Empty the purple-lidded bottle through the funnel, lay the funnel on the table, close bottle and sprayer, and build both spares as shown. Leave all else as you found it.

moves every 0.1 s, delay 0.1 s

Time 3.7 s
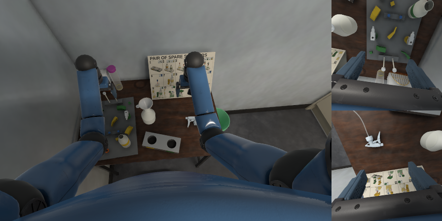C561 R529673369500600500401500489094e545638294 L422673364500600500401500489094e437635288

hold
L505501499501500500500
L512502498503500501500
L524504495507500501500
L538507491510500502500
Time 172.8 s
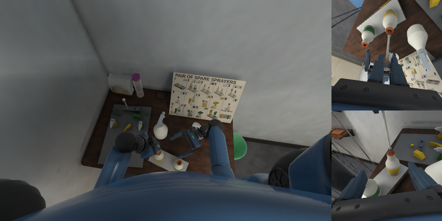C561 R513704305417544465461501592094e554649251 L492681300542589518464498593018e438646217

L500506500
L500506500
hold
hold
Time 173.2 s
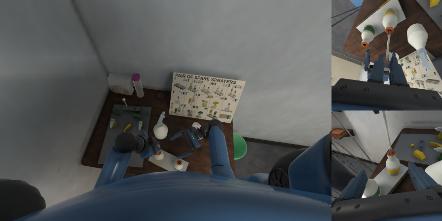C561 R513704305417544465461501592094e554649252 L492681301542589519464498593018e438646218

L499504500
L499501500
L500496500
L500490500
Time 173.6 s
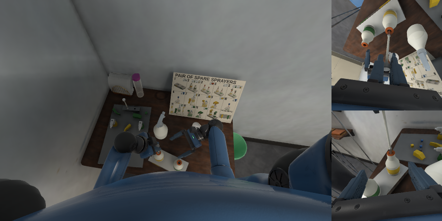C561 R513704305417544465461501592094e554649251 L492681300542589518464498593018e438646217

L500486499
L500486499
L500489500
L500493500
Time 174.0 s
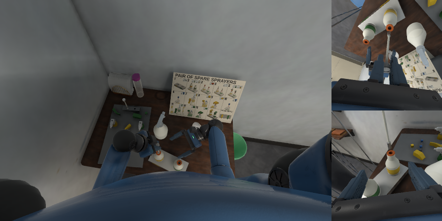C561 R513704305417543465461501592094e554649251 L492676300541589518464498593018e438646218

hold
L501499501
hold
L500500500
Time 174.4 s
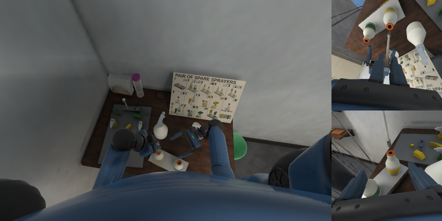C561 R513704305417543465461501592094e554649251 L492675300541589518464498593018e438646219

hold
L500497499
L499493499
L499491499
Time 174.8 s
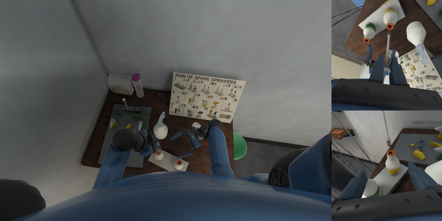C561 R513704305417543465461501592094e554649251 L492674300541589518464498593018e438646219

L499492500
L500494501
L500497502499500500500
hold
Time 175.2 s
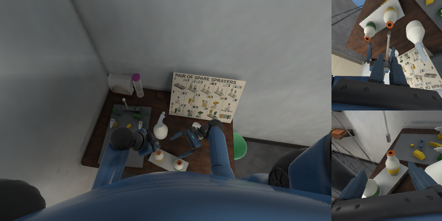C561 R513704305417544465461501592094e554649251 L492671300541589518464498593018e439646220

hold
hold
L500502500
L500505499
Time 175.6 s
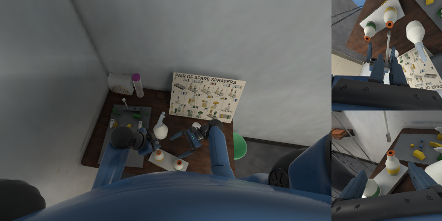C561 R513704305417543465461501592094e554649251 L492671300542589517464499593018e439647221

L500510499501500499500
L500515499
L500517499501500500500
L500517500501500500500
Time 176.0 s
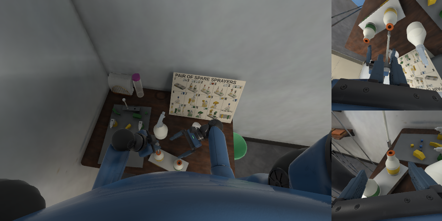C561 R513704305417544465461501592094e554649251 L492676300542589518464499593018e439646219

L500515500
L500513500
L500510500
L500509499
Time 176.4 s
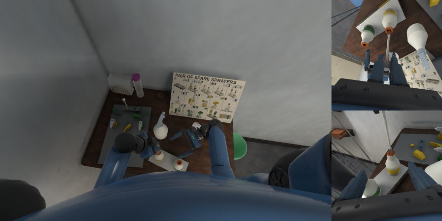C561 R513704305417544465461501592094e554649251 L492682300543588519464498593018e438646217

L500511499500500501500
L499511499
L499510500
hold
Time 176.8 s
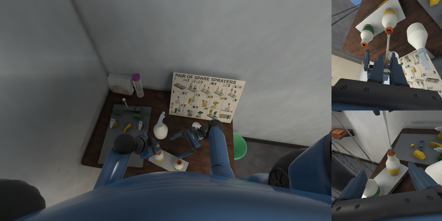C561 R513704305417544465461501592094e554649252 L492682301544588520464497593018e437645216

hold
hold
L499506499
L499503499
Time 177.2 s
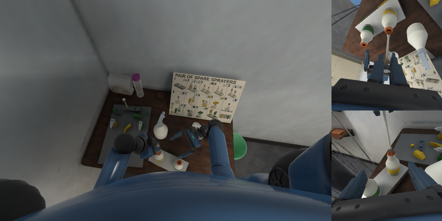C561 R513704305417544465461501592094e554649252 L492682301543588520464497593018e437645216

L500498499
L500492500
L500487501
L500486500
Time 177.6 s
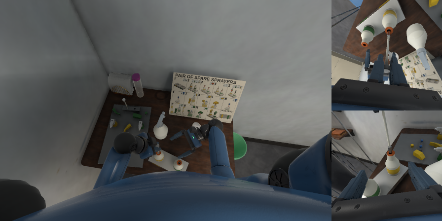C561 R513704304417543465461501592094e554649251 L492680300542589519464497593018e437645216

L501489499
L501494500
L500497500
hold
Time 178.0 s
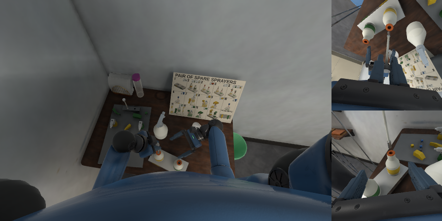C561 R513704305417543465461501592094e554649251 L492676300542589519464497593018e438646218

hold
hold
L500496499
L500492498
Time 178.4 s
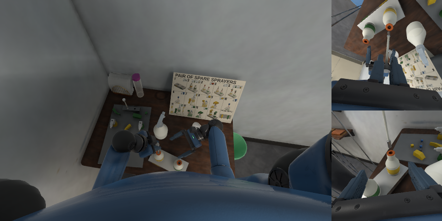C561 R513704305417543465461501592094e554649251 L492676300542589519464497593018e438646218

L499489499
L499489500499500500500
L500491501
L500495502
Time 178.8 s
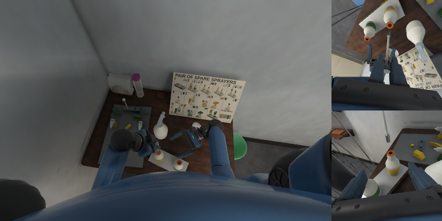C561 R513704305417544465461501592094e554649251 L492672300542589518464498593018e438646219

L500497502
hold
hold
hold
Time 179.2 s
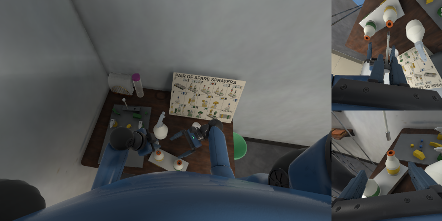C561 R513704305417543465461501592094e554649251 L492670300542589518464498593018e439646220

L500503500
L500505500
L500509499
L500512499
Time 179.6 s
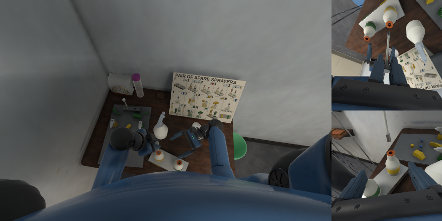C561 R513704305417543465461501592094e554649251 L492673300542589518464498593018e439646219

L500515500501500500500
L501516500
L501516499
L500514499
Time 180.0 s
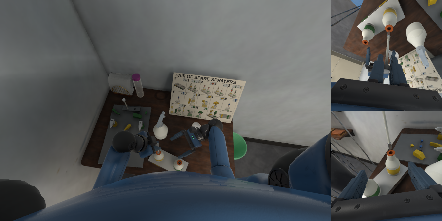C561 R513704305417544465461501592094e554649251 L492679300542589519464497593018e438646217

L500511500501500500500
L500509500
L500508500
L499510500
